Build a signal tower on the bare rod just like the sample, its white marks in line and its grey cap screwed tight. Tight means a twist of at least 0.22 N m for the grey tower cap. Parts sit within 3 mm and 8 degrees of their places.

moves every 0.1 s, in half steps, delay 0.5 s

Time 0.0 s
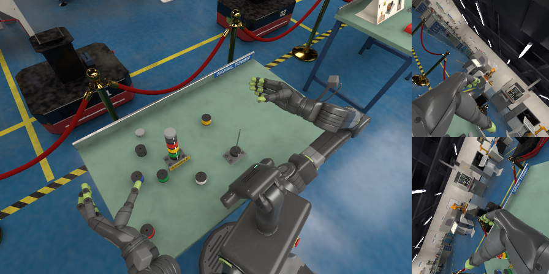C556 R539624381400493502500526596096t515488623i521606624m504606625r487607622l472604602e640669386 L445626302488500599599510512096t515512623i521394624m504394625r487393622l472396602e435683219

hold
R501492499 L501492499
R503480497e509480490 L503478497e495490520
R507460495501500501500e519460482 L505460497501500501500e495478530
R507444495e523442477 L505444497e498466533
R503440497e521434476 L504440498e502460531
R500442500e518434476 L500440500e502458528
R496448502e516440482 L496448502e504462522
R495454503e513444485 L495454503e504468517
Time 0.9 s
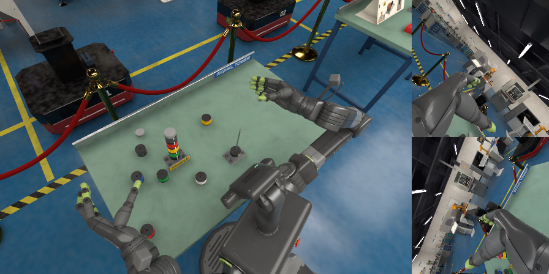C556 R540622381400493502500526596096t515488623i521606624m504606625r487607622l472604602e640668385 L445623301488500599599510512096t515512623i521394624m504394625r487393622l472396602e435682220

R495458503e512448489 L495460503e505472515
R495458503e512446489 L495460503e505472518
R496464504499500499500e511448491 L495464503499500499500e505476521
R493476505e510458495 L493476505e503488524
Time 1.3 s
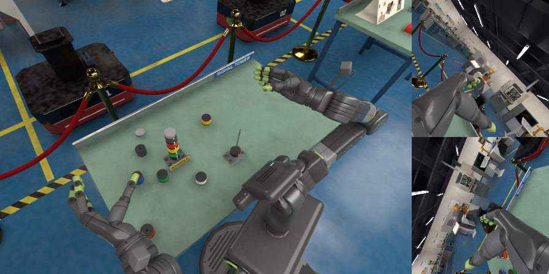C556 R541610380400492502500526597096t515488623i521606624m504606625r487607622l472604602e644656380 L446612301488499599599510512096t515512623i521394624m504394625r487393622l472396602e435675226

R493490505 L493492505e501498525
hold
hold
hold
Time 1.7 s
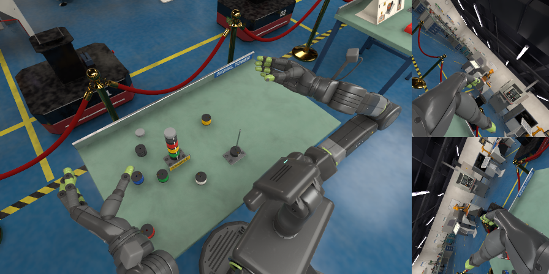C556 R540602381400492502500526597096t515488623i521606624m504606625r487607622l472604602e647646378 L446604301488500599599510512096t515512623i521394624m504394625r487393622l472396602e436669229

hold
hold
B498500493
B493501478
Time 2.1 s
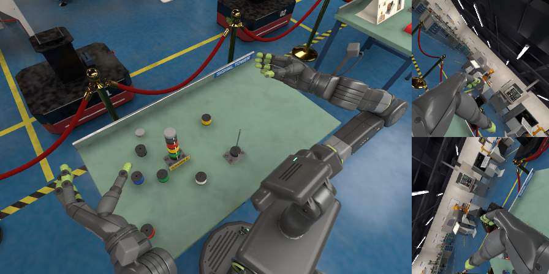C556 R539601381400493501500527596096t515488623i521606624m504606625r487607622l472604602e648641377 L445602302488500599599510512096t515512623i521394624m504394625r487393622l472396602e436668233

B488502460
B483502446
B480503436
B479503432
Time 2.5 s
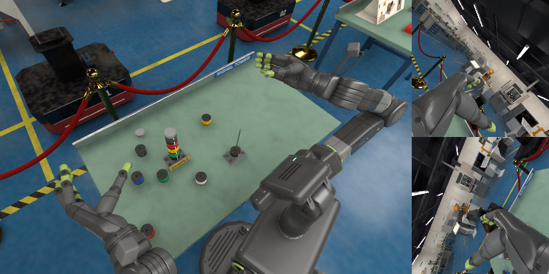C556 R540600381400493502500526596096t515488623i521606624m504606625r487607622l472604602e648641377 L445602301488500599599510512096t515512623i521394624m504394625r487393622l472396602e436668233

B480503433
B482502440
B486502453
B490501470
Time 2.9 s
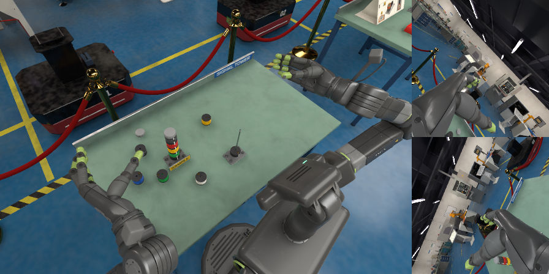C556 R555601379401493514512526596096t515488623i521606624m504606625r487607622l472604602e660641364 L451602312500500600600510500096t515512623i521394624m504394625r487393622l472396602e434668243

B496501487
hold
hold
hold
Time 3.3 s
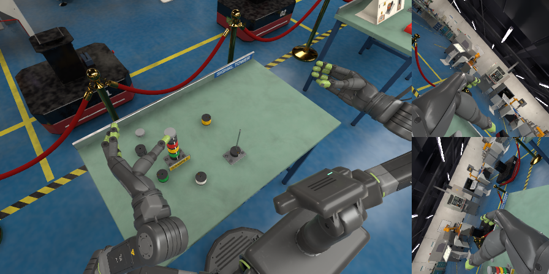C556 R579600371405493532529526592096t515488623i521606624m504606625r487607622l472604602e679641337 L464602324519500598598510482096t515512623i521394624m504394625r487393622l472396602e435668260

hold
R501498498 L501498498
hold
Li501500500r500511501l500502501
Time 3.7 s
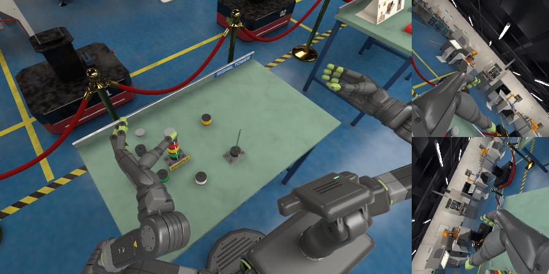C556 R583600369407493535532526591096t515488623i521606624m504606625r487607622l472604602e683640329 L467602326522500597597510478096t515512623i521394624m504394625r487393622l472396602e435668265

Li502500500m501500500r500542494l502524507
Li502500500m502500500r502563467l506554496
Lr503549448l507560468
Ll505537455
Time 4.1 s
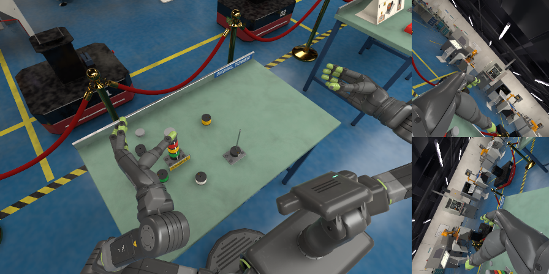C556 R583600369407493535532526591096t515488623i521606624m504606625r487607622l472604602e683641329 L467602326522500597597510478096t515512623i521394624m504394625r487393622l472396602e435668265

Lr501503481l501510466
Ll500500486
Li500502501r500500495l500499494
L497508512497500501500t500494501i500509501m500506500
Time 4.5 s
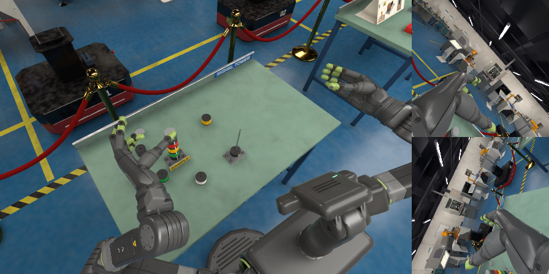C556 R582600370407493535532526591096t515488623i521606624m504606625r487607622l472604602e683641329 L466602326522500597597510478096t515512623i523395624m505394625r489451601l476439605e435668265

L498518527493502501500t500489501i500514501m500512500
L497536546486502503500t500488501i501512500m500512500
L496548559483504504500t500487500i501509500m500512500
L493566571479504504500t500495500i500504500m500505500
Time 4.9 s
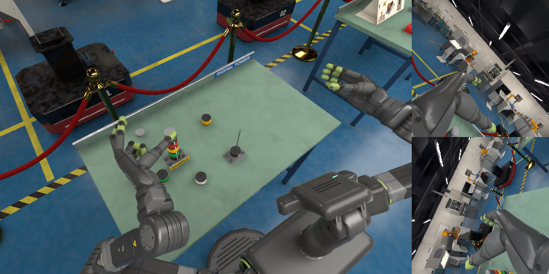C556 R583600369407493535532526591096t515488623i521606624m504606625r487607622l472604602e683641329 L467602326522500597597510478096t515512623i523395624m506394625r490460570l478462562e435668265

L491580576476506506500t500494500i500503500m500505500
L490594578474508507500t500495500m500502500
L488598573475508507500t500487500i500505500m500506500r500499498l500499498
L488604566475508507500t500497500i500502500m500502500r500499500l501500500e504548491
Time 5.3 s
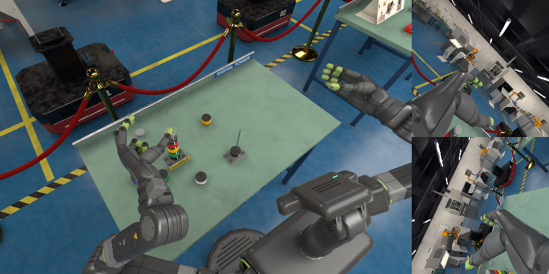C556 R583600369407493535532526591096t515488623i521606624m504606625r487607622l472604602e683641329 L466607332523506597597510476078t515500624i524409626m506406625r490460566l479461560e435670266

L487608559476510506500t500503500i500499500e504546484
L485612552475510503500i500498500r500500501l500500501e505546478
L484614545475510503500
L482618538477510504500
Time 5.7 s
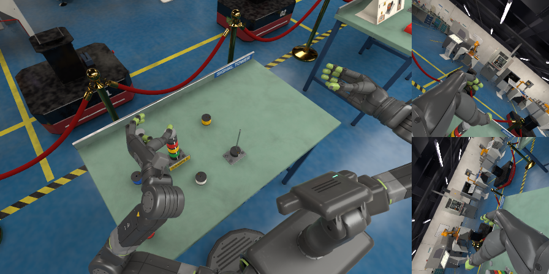C556 R583600370407493535532526591096t515488623i521606624m504606625r487607622l472604602e683641329 L465623346527522594595510470064t515492624i524413626m506412625r490460566l479461560e436677269

L481620531477512504500
L480620522480512503500
L479620515480512503500
L478622506481512503500e506532448
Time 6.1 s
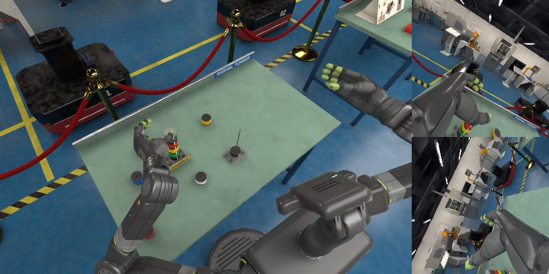C556 R583600370407493535532526591096t515488623i521606624m504606625r487607622l472604602e683641329 L463645357532538587593507463063t515492624i524414626m506414625r490459566l479461560e437687266

L477624499481512503500
L471622491482512501500
L470618484484512502500
L467614476486512503500
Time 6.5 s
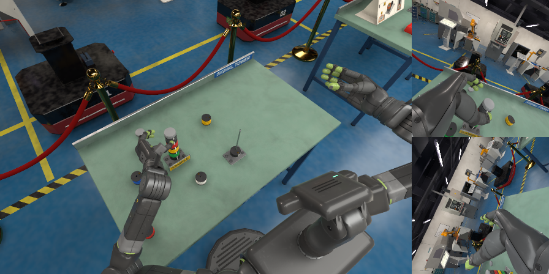C556 R583600370407493535532526591096t515488623i521606624m504606625r487607622l472604602e683641329 L460668362537551578589504455064t515492624i524414626m506414625r490459566l479461560e439696260

L463612468490512504500
L461600463491510505500
L462584461493508506500
L466562467495506507500e502484451
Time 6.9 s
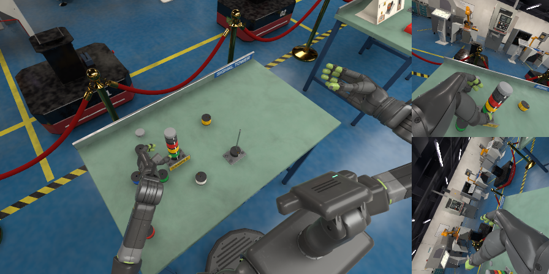C556 R583600370407493535532526591096t515488623i521606624m504606625r487607622l472604602e683641329 L456692361542560568585499448064t515492624i524414626m506414625r490459566l479461560e440702250

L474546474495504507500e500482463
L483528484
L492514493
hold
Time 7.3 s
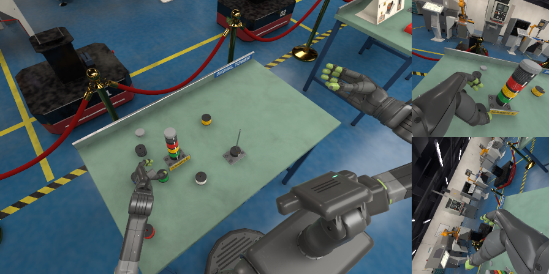C556 R582600369407493535532526591096t515488623i521606624m504606625r487607622l472604602e683641329 L449713355545566560581498442064t515492624i524414626m506414625r490459566l479461560e442704237

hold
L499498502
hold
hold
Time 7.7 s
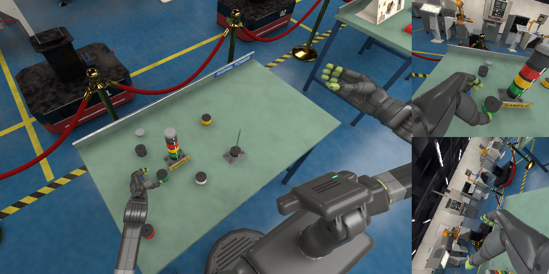C556 R582600369407493535532526591096t515488623i521606624m504606625r487607622l472604602e683641329 L445721350544569558580500440064t515492624i524414626m506414625r490459566l479461560e442701230

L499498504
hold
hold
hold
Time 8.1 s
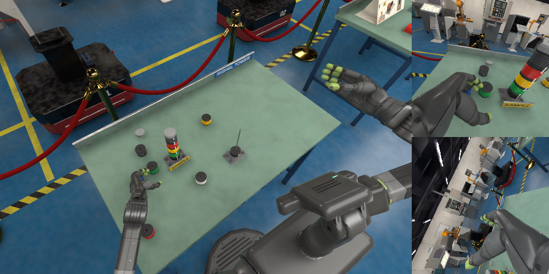C556 R582600369407493535532526591096t515488623i521606624m504606625r487607622l472604602e683641329 L444721350544569558580500440064t515492624i524414626m506414625r490459566l479461560e442701229

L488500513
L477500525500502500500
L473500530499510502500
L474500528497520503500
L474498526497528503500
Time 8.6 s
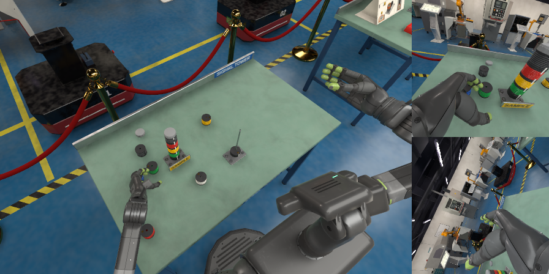C556 R582600369407493535532526591096t515488623i521606624m504606625r487607622l472604602e683641329 L444721350544569558580499440064t515492624i524414626m506414625r490459566l479461560e442701230

L474498526496532505500
L476498527496536505500
L476498527496538505500
L478498528498538506500
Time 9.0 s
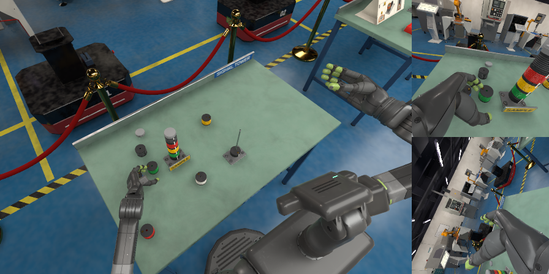C556 R582600369407493535532526591096t515488623i521606624m504606625r487607622l472604602e683641329 L441721354546569555577500437064t515493624i524414626m506414625r490459566l479461560e441702233

L479498526497538507500
L479498526497538507500
L480498524498536506500
L482498523498530506500
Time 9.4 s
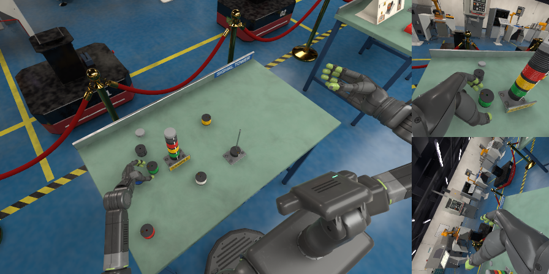C556 R582600369407493535532526591096t515488623i521606624m504606625r487607622l472604602e683641329 L437721359555572542562499421064t515493624i524414626m506414625r490459566l479461560e440702242

L483498521500526506500
L486498518500520504500
L490500513499514502500
L495500507499508502500
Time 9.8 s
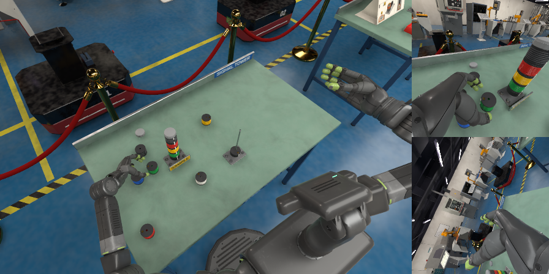C556 R582600370407493535532526591096t515488623i521606624m504606625r487607622l472604602e683641329 L433721363561575526540500408064t515493624i524414626m506414625r490459566l479461560e440702255

hold
hold
hold
hold
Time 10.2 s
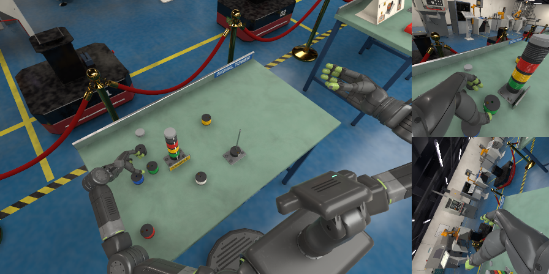C556 R582600370407493535532526591096t515488623i521606624m504606625r487607622l472604602e683640329 L430721366562577516524500403064t515493624i524414626m506414625r490459566l479461560e441699267

hold
hold
L499498497
hold
hold
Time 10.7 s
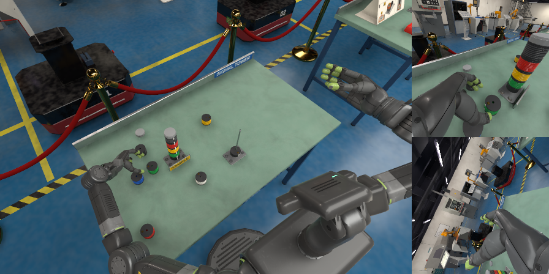C556 R582600370407493535532526591096t515488623i521606624m504606625r487607622l472604602e683641329 L429721367562577514522500402064t515493624i524414626m506414625r490459566l479461560e442698270

hold
L514512502
L526524504
L538540507
L538546507
L535544505
L524534505
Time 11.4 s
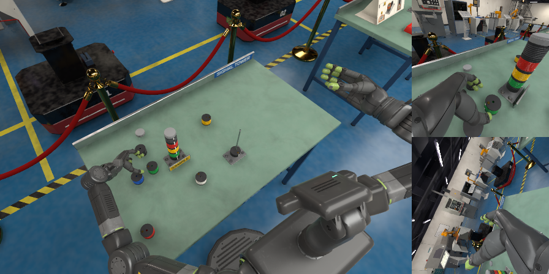C556 R582600370407493535532526591096t515488623i521606624m504606625r487607622l472604602e683641329 L429721367562577514522500403064t515493624i524414626m506414625r490459566l479461560e442698270

L512520503
hold
hold
hold
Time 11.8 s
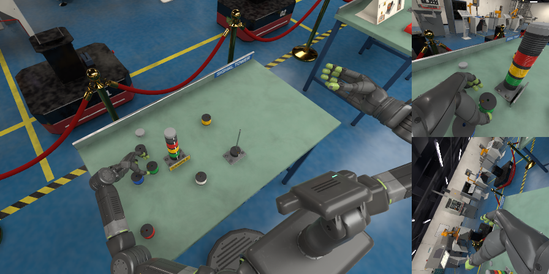C556 R582600370407493535532526591096t515488623i521606624m504606625r487607622l472604602e683641329 L435728368562577514522500402064t515493624i524414626m506414625r490459566l479461560e443703268

Lt500497500i500502500m500503500
Lt500491500i500508500m500508500
Lt500488500i500512500m500512500
Lt500489500i500511500m501511500
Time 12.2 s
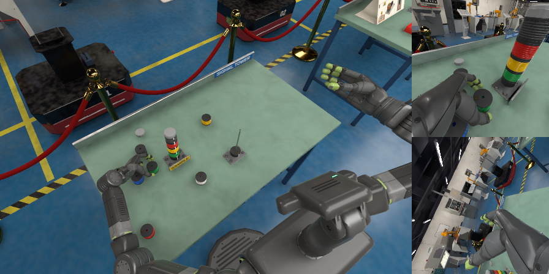C556 R582600370407493535532526591096t515488623i521606624m504606625r487607622l472604602e683641329 L439733368562577514522500402064t515493624i524414626m506414625r490459566l479461560e444705267

Lt500491499i499504499m500504499r500500499l500500499
Lt502476495i499509498m500509497r500500497l500500497
Lt504462488i498516496m499516494l501500497
Lt504462487i498519496m499518494r500500497
L500496500t503461486i498521495m500521493r500500497l501499498
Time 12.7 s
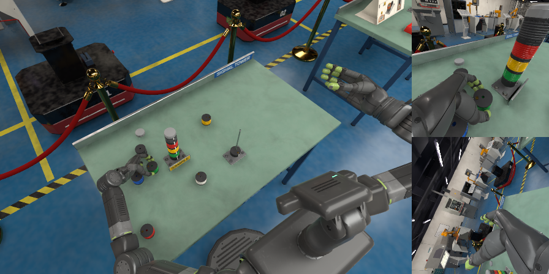C556 R582600370407493535532526591096t515488623i521606624m504606625r487607622l472604602e683641329 L439733368562577514522500403049t515485624i524421626m506422625r490459566l479461560e444705267

L500482500t503464488m500520494l500500498
L500462500t502467489i499519496m500518494r500500497l500500498
L503438499500498500500t502471491i499515497m500516495r500500497l500500498e485472494
L505422498500494500500t501475494i499513498m500513497l500499498
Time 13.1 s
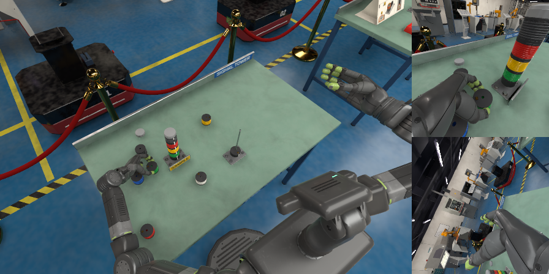C556 R582600370407493535532526591096t515488623i521606624m504606625r487607622l472604602e683641329 L438733368562577514522500403042t515481624i524424625m506424625r490460564l479461557e444705267

L511404494500488500500t501478495i498511498m500512497r500499497l500499498
L520394489500484500500t501480495i498510498m499511497l500499498
L531388482500480500500t501481496i499509498m499510497
L543392479500478500500r499499499l500499499
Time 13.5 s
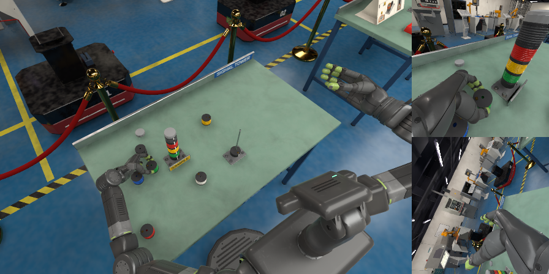C556 R582600370407493535532526591096t515488623i521606624m504606625r487607622l472604602e683641329 L438730368562577514522500403041t515481624i524425625m506425625r490460561l479460555e444704267

L556398473501474498500t502476495i499512498m500512497
L567406469501474498500t503472493i499513498m500514496r499499499
L578416471501472498500t503471492r500499499
L589424478498472499500
